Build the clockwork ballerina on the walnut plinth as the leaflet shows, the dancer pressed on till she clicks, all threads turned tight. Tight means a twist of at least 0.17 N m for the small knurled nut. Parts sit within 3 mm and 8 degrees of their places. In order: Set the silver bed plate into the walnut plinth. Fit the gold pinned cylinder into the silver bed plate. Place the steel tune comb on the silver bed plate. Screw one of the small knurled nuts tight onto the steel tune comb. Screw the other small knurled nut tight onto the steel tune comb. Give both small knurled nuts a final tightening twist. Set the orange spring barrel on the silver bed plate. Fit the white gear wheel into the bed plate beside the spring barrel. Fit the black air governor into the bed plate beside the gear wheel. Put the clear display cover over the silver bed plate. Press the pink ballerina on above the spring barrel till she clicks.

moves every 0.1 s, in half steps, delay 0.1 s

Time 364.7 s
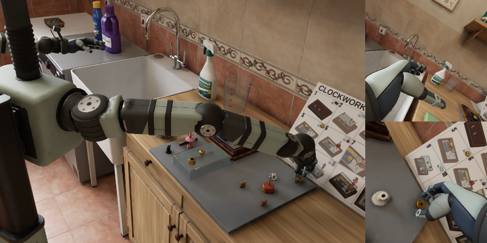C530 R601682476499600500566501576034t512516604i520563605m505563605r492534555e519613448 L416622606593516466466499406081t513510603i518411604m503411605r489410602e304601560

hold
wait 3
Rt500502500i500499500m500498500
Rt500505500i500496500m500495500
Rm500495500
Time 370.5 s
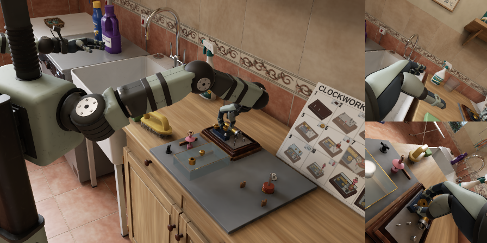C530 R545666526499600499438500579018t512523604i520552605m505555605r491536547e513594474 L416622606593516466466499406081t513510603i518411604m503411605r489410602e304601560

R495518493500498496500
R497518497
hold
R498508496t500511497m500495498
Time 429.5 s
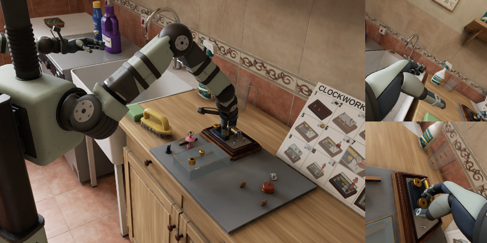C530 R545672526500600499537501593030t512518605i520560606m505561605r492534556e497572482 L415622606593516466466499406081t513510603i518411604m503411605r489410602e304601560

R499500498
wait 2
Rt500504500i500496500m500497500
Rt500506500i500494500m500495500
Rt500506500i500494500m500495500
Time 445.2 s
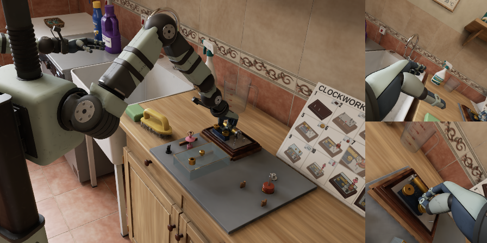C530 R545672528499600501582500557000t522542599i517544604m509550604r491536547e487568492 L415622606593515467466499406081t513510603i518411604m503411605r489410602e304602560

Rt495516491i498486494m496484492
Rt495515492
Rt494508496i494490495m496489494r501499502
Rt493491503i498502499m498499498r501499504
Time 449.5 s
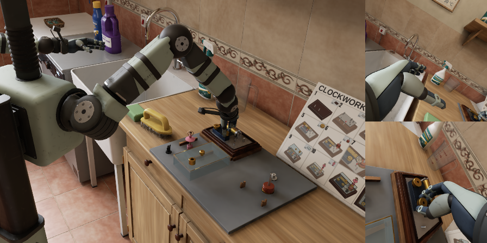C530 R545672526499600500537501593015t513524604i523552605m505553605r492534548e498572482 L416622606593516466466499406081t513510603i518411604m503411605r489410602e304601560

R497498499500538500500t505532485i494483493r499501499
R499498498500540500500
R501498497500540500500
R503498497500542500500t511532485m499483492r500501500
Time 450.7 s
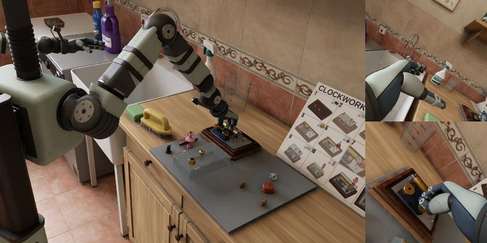C530 R545672528500600500582500557000t522542598i520545603m505551604r491536547e487568492 L416622607593515466466499406081t513510603i518411604m503411605r489410602e304601560

Rt495515492i497487495m500485493
Rt495515492i497486494m499484492
Rt496515492
Rt495508496i499491496m498489494r500499501
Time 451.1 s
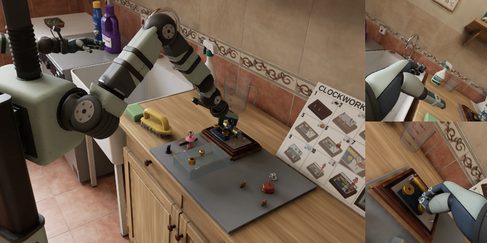C530 R545672528500600501582500557000t522542599i519546605m507551605r491536547e487568492 L415622606593515466466499406081t513510603i518411604m503411605r489410602e304602560

Rt493491503i502502499m504499498r500498505
Rt491477505i502512500m504509500r500499506
Rt491476506i502513501m502510501r500500506
Rt489473506m501510501r500499504
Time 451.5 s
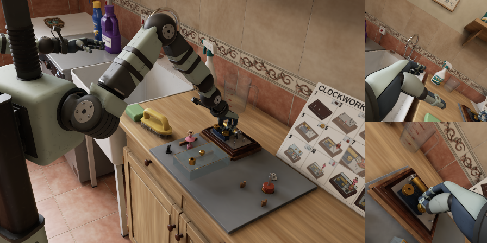C530 R545671528500600501582500557000t522542599i519550604m505553604r491535551e487568491 L415622606593515466466499406081t513510603i518411604m503411605r489410602e304602560

Rt488470505m500504500
Rt486467504m500501500
Rt485471502
Rt496495500
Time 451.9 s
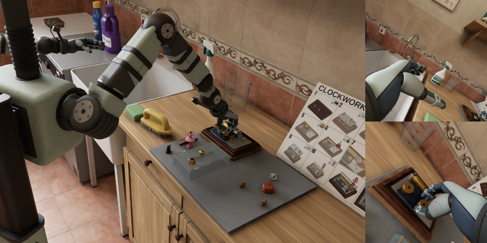C530 R545671526500600499583500556032t513516604i520560606m505561605r491534555e487568491 L415622606593515466466499406081t513510603i518411604m503411605r489410602e304601560

R500500500501496502500t502508500
R499500503501470502500t505512500
R499500498500438500500
R500500496500422500500
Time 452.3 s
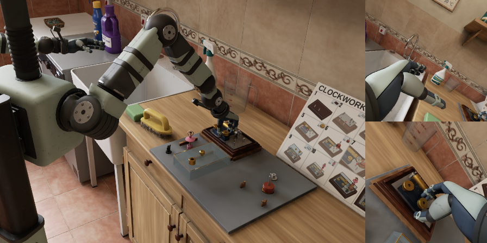C530 R545672526499600500577501563034t511514604i520560606m505561605r491534555e489568489 L415622606593515466466499406081t513510603i518411604m503411605r489410602e304601560

R502500495502424499500
R500500496502450499500
R499498498500480500500
Ri499500500
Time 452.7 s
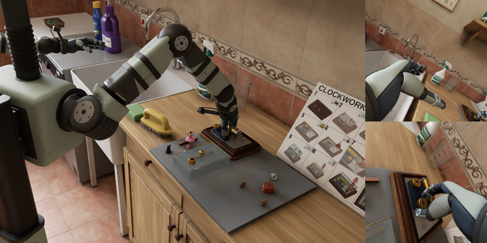C530 R545672526499600500538500592031t512517604i520561606m505561605r491534555e497572482 L416622606593516466466499406081t513510603i518411604m503411605r489410602e304601560

hold
hold
hold
hold
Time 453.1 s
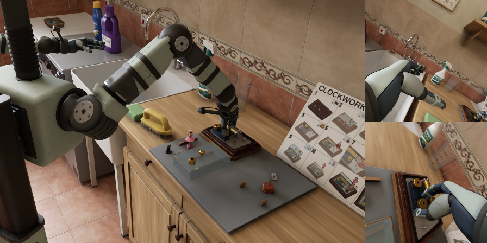C530 R545672526499600499537501593031t513518604i519561606m505561605r491534555e498572482 L415622606593515466466499406081t513510603i518411604m503411605r489410602e304601560

R501498497
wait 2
Rt500501500i501498500m500498500
Rt500504500i501494500m500495500
Ri500494500m500495500
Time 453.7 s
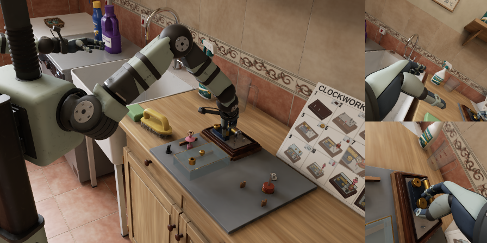C530 R545672526499600499537501593030t513518604i520560606m505561605r491534555e498572482 L415622606593516466466499406081t513510603i518411604m503411605r489410602e304601560

Rt500504500i500494500m500495500
Rt500504500i500494500m500495500
Ri500499500m500495500
Rt500501500i499497499m500499500
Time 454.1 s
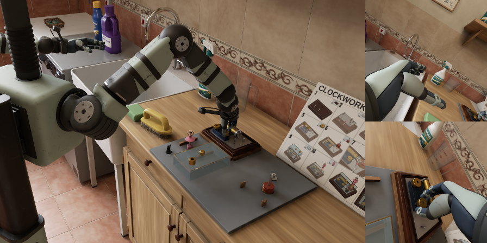C530 R545672526499600500537501593020t513522604i521554606m505554606r491534555e498572482 L415622606593516466466499406081t513510603i518411604m503411605r489410602e304601560

Rt501512497i498492497m500495497r500500499
Rt502523492i498486495m499489495r500500498
Rt503528488i498484494m499487493
Rm499487494r500500498
Rt503528488i497483494m500486494r500500498
Rr500500498
Rr500500498
hold
Rt504531486i496482493m498485493r500500498
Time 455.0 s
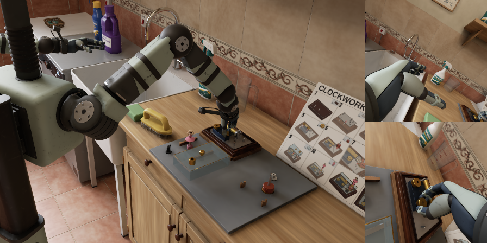C530 R546672526499600500537501593016t513524604i521552606m506553605r491534551e498572482 L415622606593516466466499406081t513510603i518411604m503411605r489410602e304601560

Rr500501498
Rr500501498
Rr500501498
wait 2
Rr500501499
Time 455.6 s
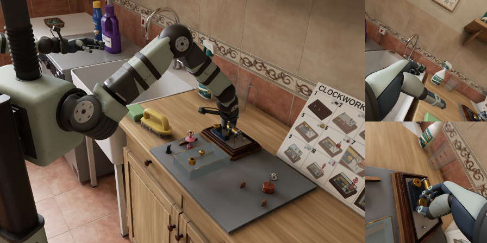C530 R545672526499600500537501593015t512524604i522552606m503552605r491535548e498572482 L415622606593515466466499406081t513510603i518411604m503411605r489410602e304601560

R499498498500502500500
R498498496500514500500
R499498498500530500500
R501500497500538500500
R500498496500540500500
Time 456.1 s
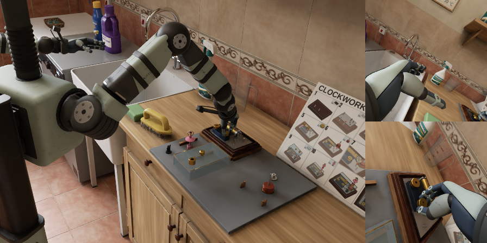C530 R545672526499600500550501587015t510524604i522551606m503552605r491536547e496571483 L415622606593516466466499406081t513510603i518411604m503411605r489410602e304601560

R499498498500540500500t507529488
R499500498500542500500t508529487i495483492m502486493
R501498497500540500500t510531486i494482492m502485493
R501498497500538500500t512531486
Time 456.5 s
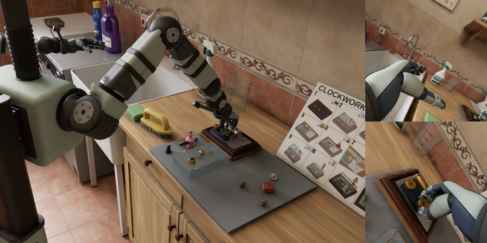C530 R545672526499600500573501568014t507525603i523550605m505553605r491536547e491568487 L415622606593515466466499406081t513510603i518411604m503411605r489410602e304601560

R500500496500526500500m499484492
Rt514531486i499481492m498486493
R495498498498502501500
hold
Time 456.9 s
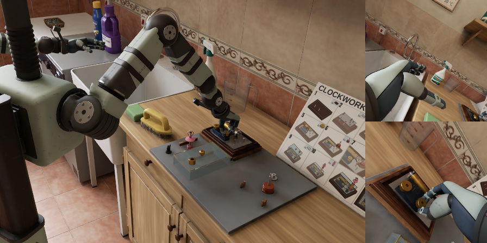C530 R546672525499600501582500557015t507525604i515553606m506551604r491536547e488568490 L416622606593516466466499406081t513510603i518411604m503411605r489410602e304601560

R494500500
Rt512531485m499490495
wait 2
Rt507518494i501488496m500495498
Rt501501500i500498500m500499500
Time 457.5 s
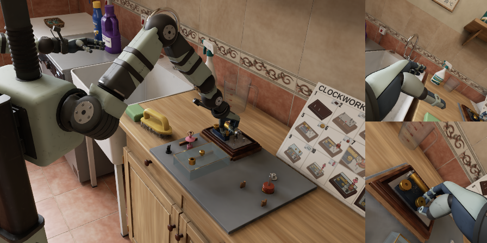C530 R546672525500600500583501556014t509525603i516554606m505549604r491536547e487568491 L416622606593516466466499406081t513510603i518411604m503411605r489410602e304601560

Rt500499500i499500500m500501500
Rt500499500i499500500
Ri499500499m500500499
Rt501500500i500501500m500500499
Rt501496500i499504500m501504500
Rt504494500i501507499m501509500r500499504
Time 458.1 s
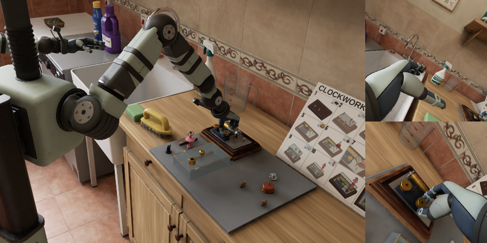C530 R546672525500600499583501556019t508522604i516556606m505552604r491536547e487568491 L416622606593516466466499406081t513510603i518411604m503411605r489410602e304601560

Rt505494500i501508499m501510501r500498505
Rt503498500i503504499r500498506
R499498498500484500500i502500500m500502501r500499505
R501498497500454500500t501501501
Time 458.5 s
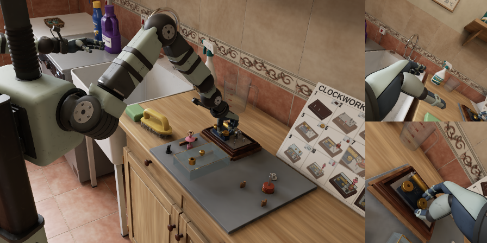C530 R545672526499600499582501557033t512517604i517563605m506561605r491534552e487568491 L415622606593515467466499406081t513510603i518411604m503411605r489410602e304601560

R500498496502430499500i502498500
R500500496503420501500
R500500496503434501500i501499500
R501500497500464500500r500500501
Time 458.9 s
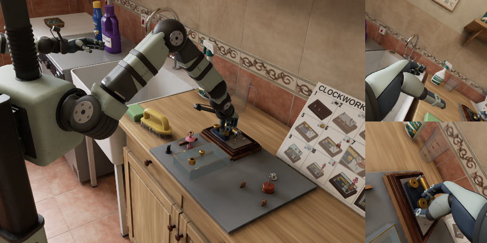C530 R545672526499600500550501586031t513518605i520561605m506561605r491534555e495570484 L415622606593515466466499406081t513510603i518411604m503411605r489410602e304601560

hold
hold
hold
hold
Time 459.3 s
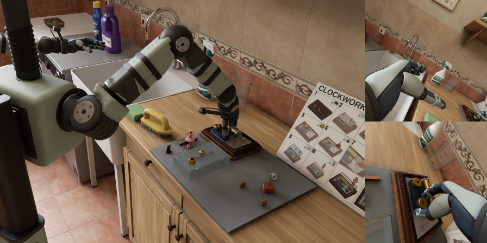C530 R545672526499600499536501593030t513518605i520560605m506561605r491534556e498572482 L415622606593516466466499406081t513510603i518411604m503411605r489410602e304601560

Rt500502500i500499500m500499500
Rt500506500i500496500m500495500
R499498498
Rt500506500i500496500m500495500
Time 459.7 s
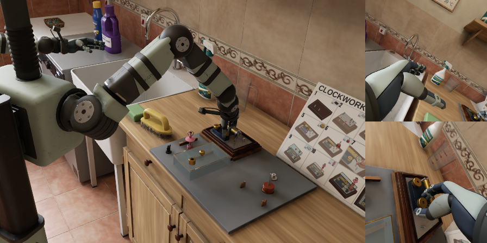C530 R545672526499600500536501593027t513519605i520559605m506560605r491534556e498572482 L416622606593516466466499406081t513510603i518411604m503411605r489410602e304601560

Rt500505500i500496500m500495500
Rt500500499i500496500m500495500
Rt500506498i500498499m500498499
Rt501519494i499493498m499493497r500500498
Rt503531488i498488496m499488494
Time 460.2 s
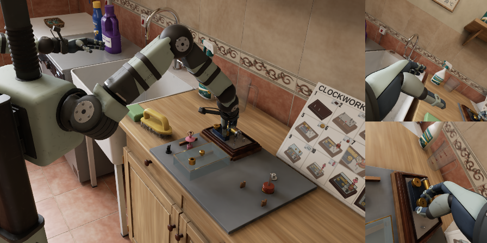C530 R545672526499600500536501593020t513523605i520555605m506554605r491534556e498572482 L416622606593516466466499406081t513510603i518411604m503411605r489410602e304601560

Rt504534485i498485495m499485493r500500497
hold
Ri498484494m499484492r500500498
Rr500500498
Rr500500498
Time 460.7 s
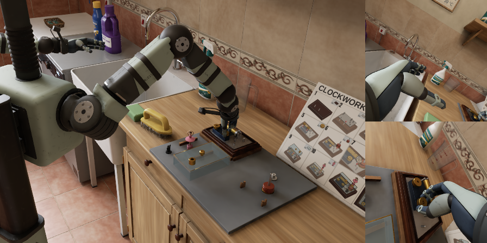C530 R545672525499600499536501593016t513526604i521554605m504554605r491534552e498572482 L415622606593516466466499406081t513510603i518411604m503411605r489410602e304601560

hold
Rt504532484m501486493r500501498
hold
hold
Rr500501498
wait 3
R500498500502502499500
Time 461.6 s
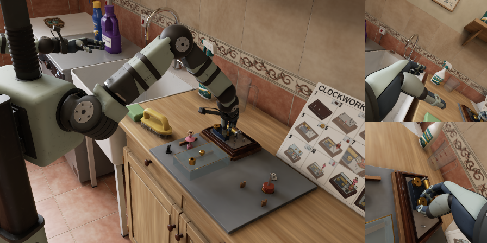C530 R545672525499600499536501593016t513526604i521554605m505553604r491535548e498572482 L415622606593516466466499406081t513510603i518411604m503411605r489410602e304601560

R498498501502516499500
R498498501500530500500
R500498500500538500500
R500498500500540500500
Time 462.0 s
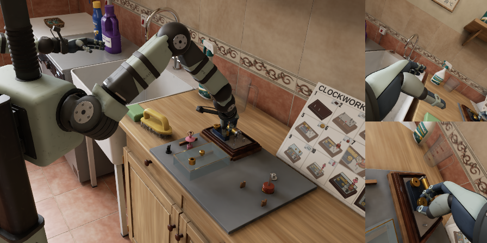C530 R545672526499600500549501587016t510526604i521554605m505554605r491535548e496571483 L415622606593516466466499406081t513510603i518411604m503411605r489410602e304601560

R500498500500542500500
R502498499500542500500t510532485m499484493r500501499
R503498497500542500500
R503498497499540498500t514532485
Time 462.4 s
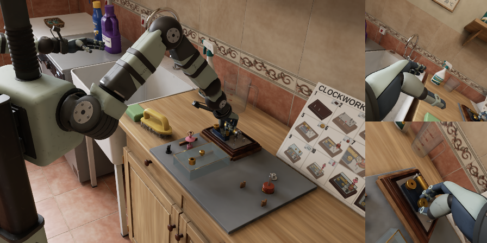C530 R545672526499600500572501569015t506526604i522552604m505554605r491536547e491569487 L415622606593515466466499406081t513510603i518411604m503411605r489410602e304601560

R500498500499526498500i496485494
Rt515532484
R499498498
R499498498500502500500
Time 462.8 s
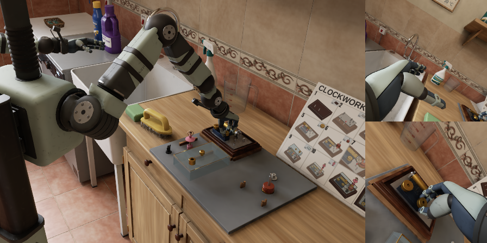C530 R545672526499600500582501557014t506527603i521553604m504553604r491536547e487568491 L415622606593516466466499406081t513510603i518411604m503411605r489410602e304601560

Rt517532484i496484494
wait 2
Rt510519494i498490497m500492497
Rt501502500i500499500m500499500
Rt499500500i501500500m500501500
Rt500500499i500501500
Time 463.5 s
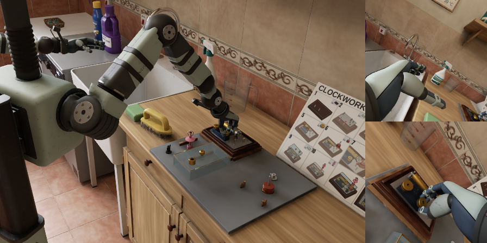C530 R545672526499600500582501557015t506525604i521554605m504553605r491536547e487568491 L415622606593516466466499406081t513510603i518411604m503411605r489410602e304601560

Rt501500499m500501499
Rt502500500i500501500
Rt502496500i500505500m500504500
Rt505492501i500509500m500507501r500499504
